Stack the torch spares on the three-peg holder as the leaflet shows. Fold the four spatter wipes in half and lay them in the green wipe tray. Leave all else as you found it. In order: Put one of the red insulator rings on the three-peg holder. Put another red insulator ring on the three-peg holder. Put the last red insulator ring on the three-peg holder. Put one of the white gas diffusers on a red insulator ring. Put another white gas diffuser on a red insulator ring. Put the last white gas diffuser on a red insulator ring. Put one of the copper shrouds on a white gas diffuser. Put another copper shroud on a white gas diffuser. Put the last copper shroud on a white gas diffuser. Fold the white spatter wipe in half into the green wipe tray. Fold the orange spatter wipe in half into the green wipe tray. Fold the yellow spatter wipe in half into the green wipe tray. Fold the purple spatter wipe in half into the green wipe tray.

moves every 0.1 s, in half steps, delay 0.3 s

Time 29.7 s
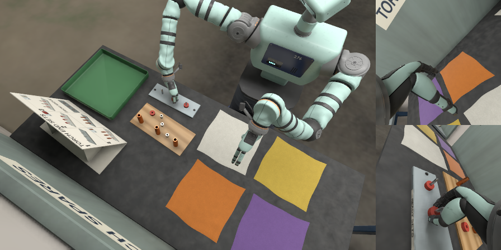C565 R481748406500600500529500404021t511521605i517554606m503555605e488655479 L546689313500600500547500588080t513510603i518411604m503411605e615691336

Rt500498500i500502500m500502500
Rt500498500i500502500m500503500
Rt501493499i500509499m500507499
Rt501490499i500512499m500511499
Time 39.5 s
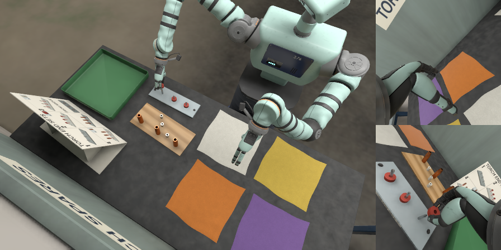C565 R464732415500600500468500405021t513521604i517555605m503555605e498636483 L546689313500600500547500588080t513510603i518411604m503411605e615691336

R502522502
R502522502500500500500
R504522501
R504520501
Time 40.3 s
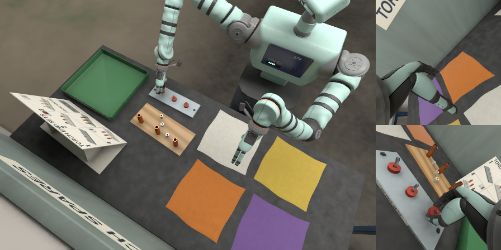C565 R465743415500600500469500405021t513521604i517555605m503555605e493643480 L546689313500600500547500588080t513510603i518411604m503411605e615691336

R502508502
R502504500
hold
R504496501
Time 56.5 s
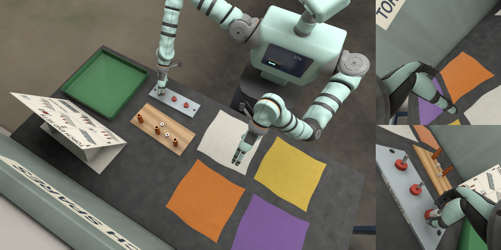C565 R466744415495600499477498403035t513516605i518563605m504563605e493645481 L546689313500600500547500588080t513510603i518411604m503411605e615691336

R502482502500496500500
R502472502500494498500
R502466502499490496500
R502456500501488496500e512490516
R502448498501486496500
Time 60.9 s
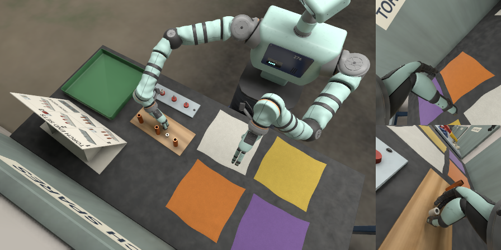C565 R467748368500600500567500425030t513518605i518561605m504561606e481681445 L545689313500600500547500588080t513510603i518411604m503411605e615691336

Rt500503499i500498499m500497499
Rt500507498i500495499m500496499
Rt501512496i500493498m500496498
hold
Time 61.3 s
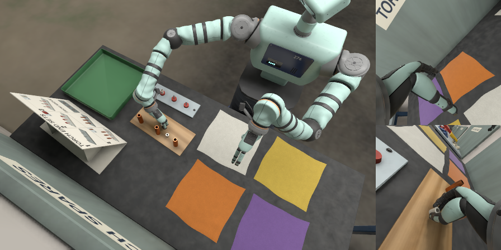C565 R467748368500600500567500425012t513528604i518552605m504553605e481681445 L545689313500600500547500588080t513510603i518411604m503411605e615691336

Rm500496498
Rt500509497i499495498
Rt500507498i499497499m500496499
hold
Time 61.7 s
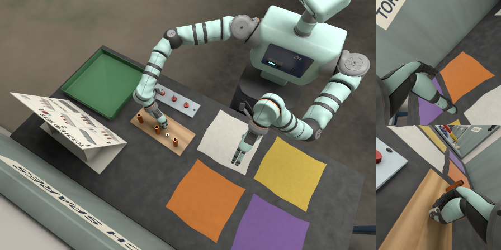C565 R467749368500600500567500425009t513529604i518550605m503551605e481681445 L545689313500600500547500588080t513510603i518411604m503411605e615691336

hold
R502488502i500496499
R502480502
R504468499
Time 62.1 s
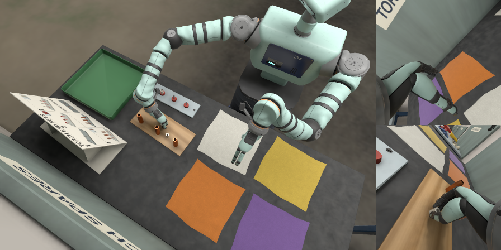C565 R467748368500600500567500425009t513529604i517550605m503551606e481681445 L545689313500600500547500588080t513510603i518411604m503411605e615691336

R504456499
R504442501
R507434505
R514440512498502500500
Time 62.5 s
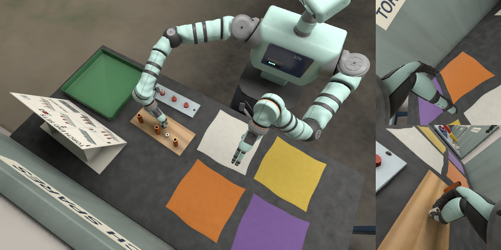C565 R467745368500600500567500425009t513529604i517550605m503551606e481680445 L545689313500600500547500588080t513510603i518411604m503411605e615691336

R523452521498506498500
R535466533500512498500
R544480542498520498500t500508497i500495498m501495498
R551490547496522499500t500510497i500494498
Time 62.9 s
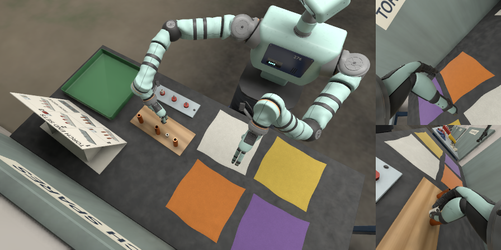C565 R468733369500600500566500425009t513529604i518550605m503551606e480673449 L545689313500600500547500588080t513510603i518411604m503411605e615691336

R554498553498522498500
R556500555498522498500
R558500554498522498500
R556502553498522498500
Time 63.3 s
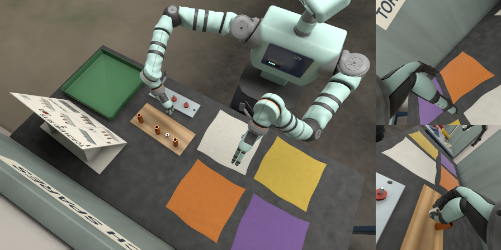C565 R476728377500600498556498417009t513529604i518550605m504551606e482664463 L545689313500600500547500588080t513510603i518411604m503411605e615691336

R551502549498520498500
R544500542498518498500
R537498533498514498500
R525498523500508500500
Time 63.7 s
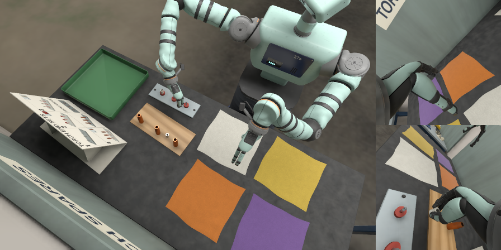C565 R488729389500600496540496409009t513529604i518549605m504551606e487653476 L546689313500600500547500588080t513510603i518411604m503411605e615691336

R516498514500504500500
R511498507500502498500t500508497i499496498
Rt500507498i499497499
hold
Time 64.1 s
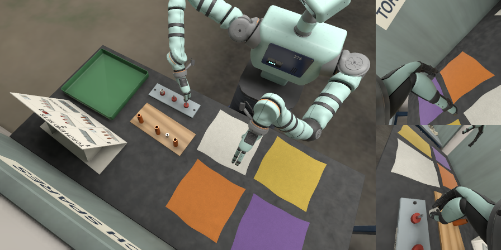C565 R496729396500600494530495405009t513529604i518549605m504551606e492645480 L546689313500600500547500588080t513510603i518411604m503411605e615691336

Rm500496498
Ri500497499
hold
hold
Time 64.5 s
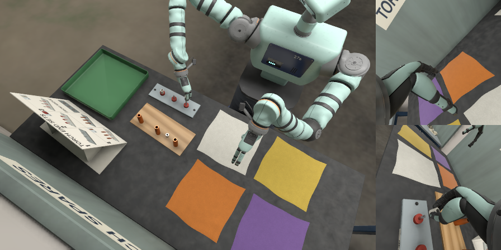C565 R497729397500600494529494404009t513529604i517550605m504551606e492644481 L545689313500600500547500588080t513510603i518411604m503411605e615691336

hold
hold
R502498500500500502500
R502502500
R504506501500500502500
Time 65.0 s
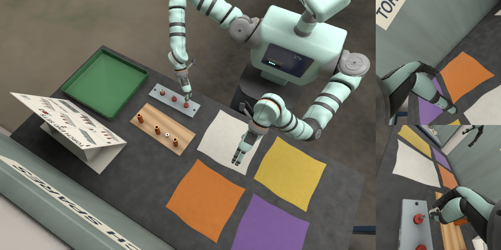C565 R497729397500600494529494405009t513529604i518550605m504551605e492644481 L546689313500600500547500588080t513510603i518411604m503411605e615691336

R504510501501500504500
R504514499501500506500
R504518499
R502518502
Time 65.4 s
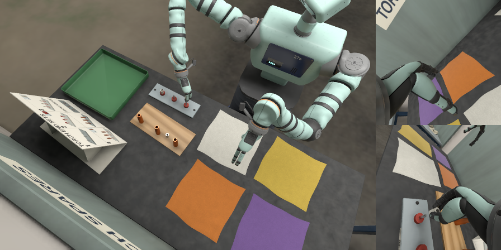C565 R497731397499600495529495404009t513529604i518550605m504551605e492645480 L546689313500600500547500588080t513510603i518411604m503411605e615691336

R502518502
R502518500500500502500
R502518500
R504518501
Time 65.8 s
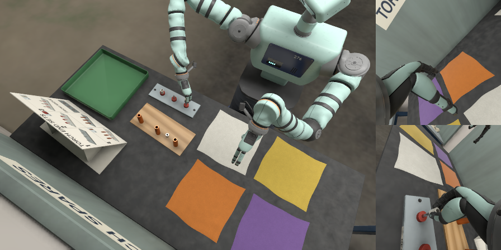C565 R497735397497600495529496404009t513529604i518550605m504551605e490648479 L546689313500600500547500588080t513510603i518411604m503411605e615691336

R504518501
R502516502
R502512502
R502508500
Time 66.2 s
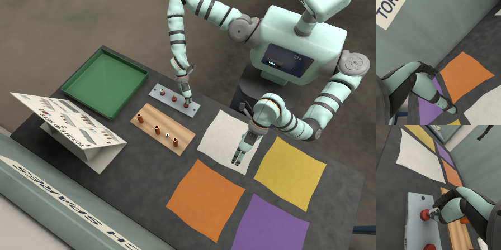C565 R497740397496600495529496404009t513529604i518550605m504551605e489652478 L546689313500600500547500588080t513510603i518411604m503411605e615691336

R504504499
R504500501
hold
hold
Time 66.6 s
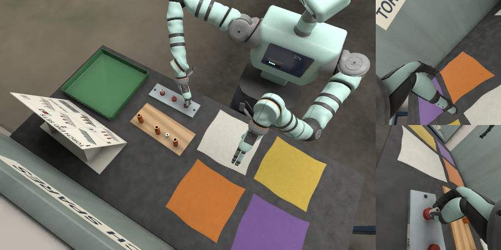C565 R497744397496600495529496404009t513529604i518550605m504551605e488654478 L546689313500600500547500588080t513510603i518411604m503411605e615691336

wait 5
Rt500506498i500498499
Rt500502500i500499500m500499500
Rt500499500i500501500m500501500
Rt500499500i500501500
Rt500498500i500502500m500502500
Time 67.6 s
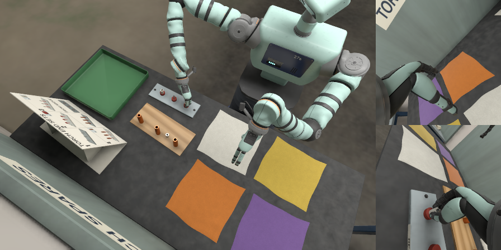C565 R497744397496600495529496404009t513529604i518550605m504551605e488655478 L546689313500600500547500588080t513510603i518411604m503411605e615691336

Rt500498500i500503500m500503500
Rt500495500i500505500m500506500
Rt500490500i500510501m500509500
hold
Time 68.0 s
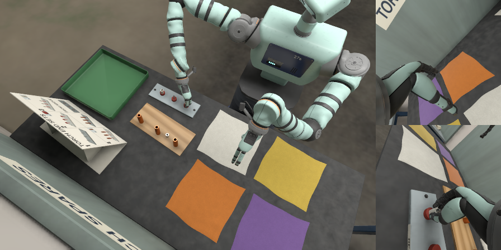C565 R497744397496600495529496404013t513527604i518551605m504553606e488655478 L546689313500600500547500588080t513510603i518411604m503411605e615691336

Ri500506500
hold
hold
hold
